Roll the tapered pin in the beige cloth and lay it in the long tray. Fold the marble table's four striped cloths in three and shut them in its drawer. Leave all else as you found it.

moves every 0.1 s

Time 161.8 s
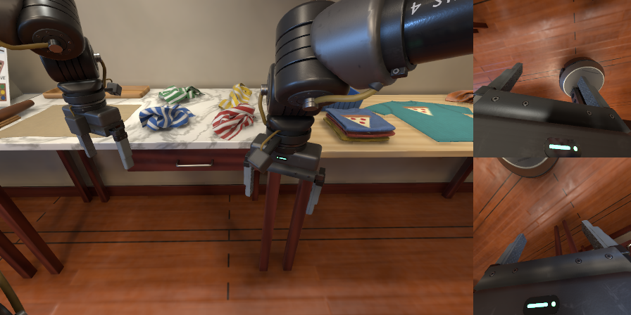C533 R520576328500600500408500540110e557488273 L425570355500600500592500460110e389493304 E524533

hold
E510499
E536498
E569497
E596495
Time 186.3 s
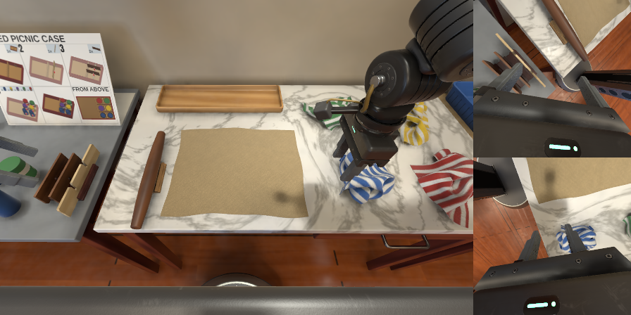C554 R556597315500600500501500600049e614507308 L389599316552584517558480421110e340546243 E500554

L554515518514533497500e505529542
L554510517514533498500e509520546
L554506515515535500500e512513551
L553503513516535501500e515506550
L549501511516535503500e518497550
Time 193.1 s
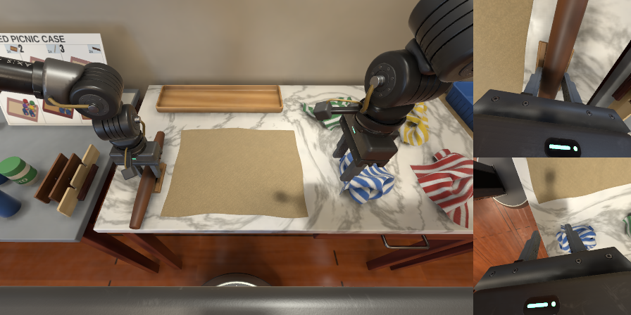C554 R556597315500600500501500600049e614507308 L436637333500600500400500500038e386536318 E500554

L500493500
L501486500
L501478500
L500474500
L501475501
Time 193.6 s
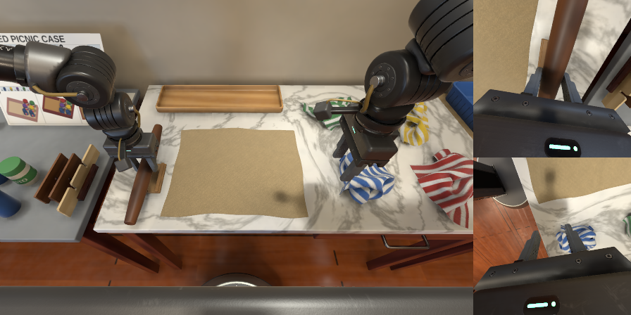C554 R556597315500600500501500600049e614507308 L436628334500600500400500500038e385530316 E500554

L501482500
L500490500
hold
hold
hold
L504500500500497500500
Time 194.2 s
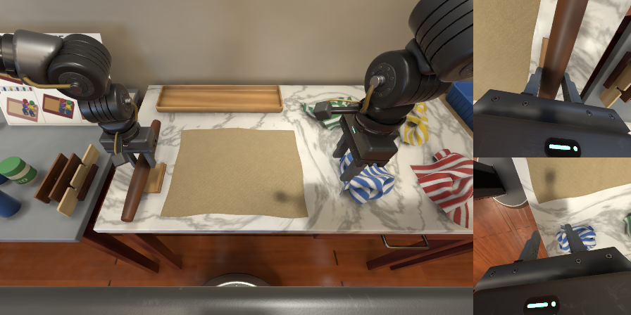C554 R556597315500600500501500600049e614507308 L436624334500600500400500500038e385527315 E500554

L508500500500494500500
L513499499500491500500
L516499499500489500500
L520499499500486500500e518496509
L523499500500484500500
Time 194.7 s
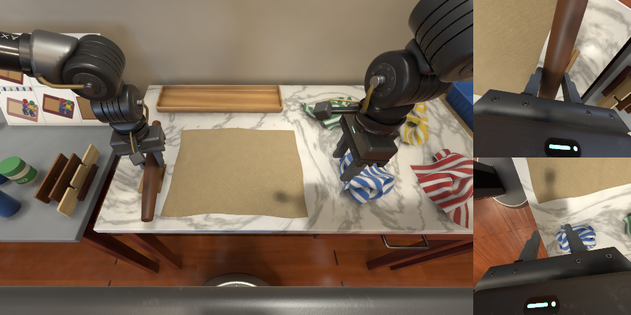C554 R556597315500600500501500600049e614507308 L442624334500600500401500486038e391527319 E500554

L525499500500483500500
L525499499500483500500
L525499499500483500500
L524500499500483500500
L525500499500483500500
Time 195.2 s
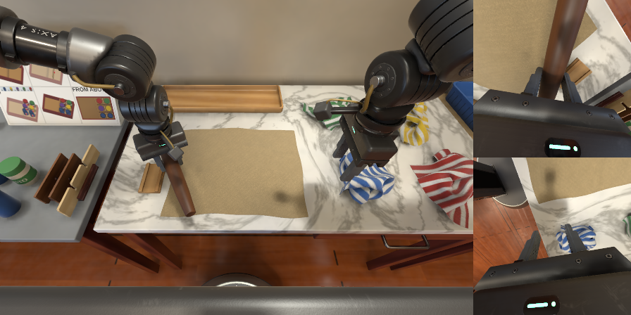C554 R556597315500600500501500600049e614507308 L456624333500600500412499453038e403528324 E500554

L525499499500483500500
L525499499500483500500
L524499499500483499500
L524499499500483499500
L525499499500483500500
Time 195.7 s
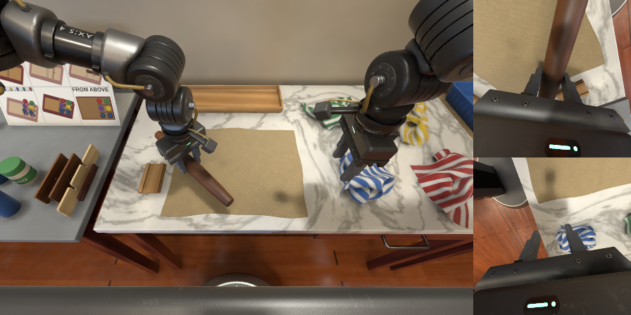C554 R556597315500600500500500600049e614507308 L469624333500600500431500427038e414529328 E500554

L525499499500483500500e524501505
L524499499500483500500e523501504
L525499500500483500500e525500503
L525500499500483500500
L524500499501483500500
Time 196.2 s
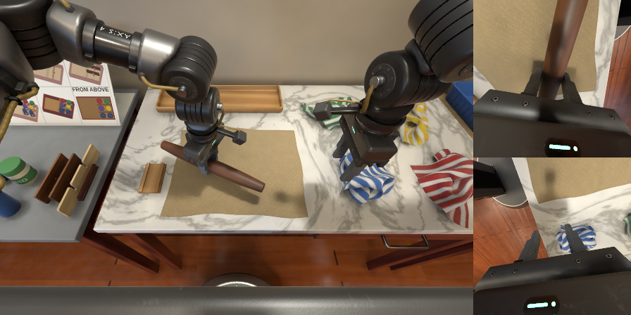C554 R556597315500600500500500600049e614507308 L481624333500600499455499411038e427530330 E500554

L524499499500483500500
L524499500500483500500
L524500500500483499500e522499500
L521505499500486499500e524496498
L517509499500489500500e520501499
